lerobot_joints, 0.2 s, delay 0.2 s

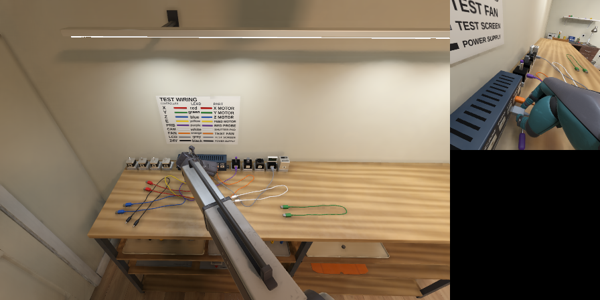R joints -9 78 256 -47 -78 140, 830 -23 895, 48 -16 -86, -34 -94 -1, 0, tips 15 35 121, 16 60 122, 7 33 70, -8 29 64, -17 31 57. Torso joints 714. Base. Camera 35 146 1704, 74 -23 -64, -30 -95 0
{"j1.pos": -9.4, "j2.pos": 78.0, "j3.pos": 256.1, "j4.pos": -47.0, "j5.pos": -78.3, "j6.pos": 139.8, "grip.pos": 0, "thumb_x.pos": 15.3, "thumb_y.pos": 34.9, "thumb_z.pos": 121.4, "index_x.pos": 16.5, "index_y.pos": 60.5, "index_z.pos": 122.0, "middle_x.pos": 7.0, "middle_y.pos": 32.8, "middle_z.pos": 70.2, "ring_x.pos": -7.8, "ring_y.pos": 29.0, "ring_z.pos": 64.3, "little_x.pos": -16.9, "little_y.pos": 31.0, "little_z.pos": 56.6, "t1.pos": 713.6, "forward.pos": 0.0, "left.pos": 0.0, "turn_left.pos": 0.0}

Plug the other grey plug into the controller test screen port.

{"j1.pos": -9.3, "j2.pos": 78.1, "j3.pos": 263.9, "j4.pos": -47.0, "j5.pos": -78.2, "j6.pos": 139.7, "grip.pos": 0, "thumb_x.pos": 20.1, "thumb_y.pos": 59.6, "thumb_z.pos": 110.4, "index_x.pos": 20.6, "index_y.pos": 34.8, "index_z.pos": 111.9, "middle_x.pos": 6.9, "middle_y.pos": 32.8, "middle_z.pos": 70.6, "ring_x.pos": -8.7, "ring_y.pos": 29.1, "ring_z.pos": 62.6, "little_x.pos": -16.5, "little_y.pos": 31.3, "little_z.pos": 57.3, "t1.pos": 713.6, "forward.pos": 0.0, "left.pos": -0.1, "turn_left.pos": 0.0}
